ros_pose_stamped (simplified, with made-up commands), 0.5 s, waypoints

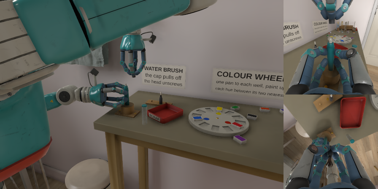R 471 -163 1022, -1 -1 -100, -91 -40 1, 7, tips 0 -11 123, 10 0 122, 0 9 123, -11 0 122. L 456 -131 934, 50 -87 -1, -61 -36 71, 20, tips 0 16 122, 17 0 122, 0 -17 122, -17 0 122. Base. Camera -84 -558 1187, 78 51 -35, 54 -84 -3
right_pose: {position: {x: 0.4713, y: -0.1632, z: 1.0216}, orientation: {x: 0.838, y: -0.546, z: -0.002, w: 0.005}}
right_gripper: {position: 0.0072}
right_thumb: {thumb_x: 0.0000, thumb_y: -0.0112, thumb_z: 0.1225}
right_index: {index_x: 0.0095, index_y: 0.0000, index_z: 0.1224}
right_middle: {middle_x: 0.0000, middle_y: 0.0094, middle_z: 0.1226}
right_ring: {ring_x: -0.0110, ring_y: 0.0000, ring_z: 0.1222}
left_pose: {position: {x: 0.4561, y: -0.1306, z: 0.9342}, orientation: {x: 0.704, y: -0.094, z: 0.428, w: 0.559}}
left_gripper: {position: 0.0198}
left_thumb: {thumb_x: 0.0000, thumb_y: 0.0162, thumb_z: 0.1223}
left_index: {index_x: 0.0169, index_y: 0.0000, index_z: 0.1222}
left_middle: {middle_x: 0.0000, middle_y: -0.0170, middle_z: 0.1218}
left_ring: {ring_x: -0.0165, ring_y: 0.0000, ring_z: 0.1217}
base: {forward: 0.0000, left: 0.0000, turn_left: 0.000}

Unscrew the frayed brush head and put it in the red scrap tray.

right_pose: {position: {x: 0.4845, y: -0.2022, z: 1.0016}, orientation: {x: 0.722, y: -0.692, z: -0.002, w: 0.005}}
right_gripper: {position: 0.0000}
right_thumb: {thumb_x: 0.0000, thumb_y: 0.0051, thumb_z: 0.1123}
right_index: {index_x: -0.0135, index_y: -0.0020, index_z: 0.1064}
right_middle: {middle_x: -0.0010, middle_y: -0.0136, middle_z: 0.1066}
right_ring: {ring_x: 0.0120, ring_y: -0.0020, ring_z: 0.1071}
left_pose: {position: {x: 0.4559, y: -0.1304, z: 0.9345}, orientation: {x: 0.704, y: -0.092, z: 0.430, w: 0.558}}
left_gripper: {position: 0.0051}
left_thumb: {thumb_x: 0.0010, thumb_y: -0.0036, thumb_z: 0.1105}
left_index: {index_x: -0.0091, index_y: 0.0050, index_z: 0.1062}
left_middle: {middle_x: 0.0060, middle_y: 0.0052, middle_z: 0.1091}
left_ring: {ring_x: 0.0045, ring_y: 0.0040, ring_z: 0.1087}
base: {forward: 0.0000, left: 0.0001, turn_left: -0.001}
